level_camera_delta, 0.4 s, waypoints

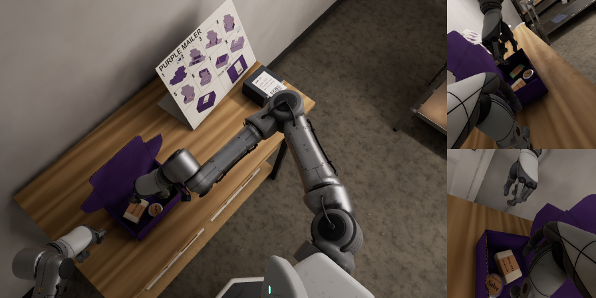R -211 1180 382, -7 100 1, -97 -6 -23, 35, tips 14 15 126, 16 86 126, 7 47 79, -11 43 70. L -370 1186 228, 0 100 0, -59 0 -81, 17, tips 16 -27 122, 18 -74 123, 7 -47 80, -11 -44 71. Base. Camera 1303, 2 90 43, 100 -2 0

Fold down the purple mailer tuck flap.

R499425511500535506500t500500500i499500500m500500500r500500500 L500500500500500500501t500500500m500500500r500500500 B500500500
